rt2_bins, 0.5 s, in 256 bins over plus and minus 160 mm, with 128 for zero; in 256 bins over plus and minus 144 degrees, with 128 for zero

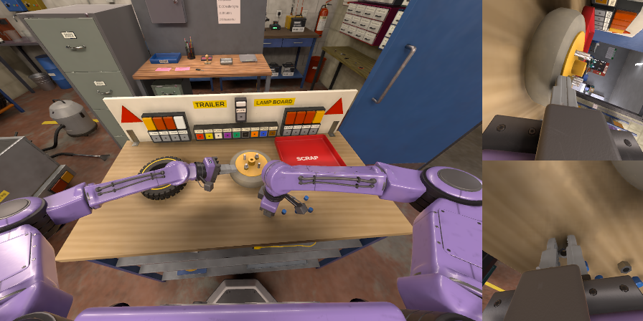R 380 -105 17, 0 0 -100, 87 -49 0, 16. L 538 27 67, 37 -85 -36, 14 -33 93, 0. Base. Head -1 48. Camera 127 -1 571, 67 -1 -74, -1 -100 0

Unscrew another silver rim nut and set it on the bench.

0 128 128 126 128 128 128 171 128 128 128 128 128 128 255 128 128 128 128 128
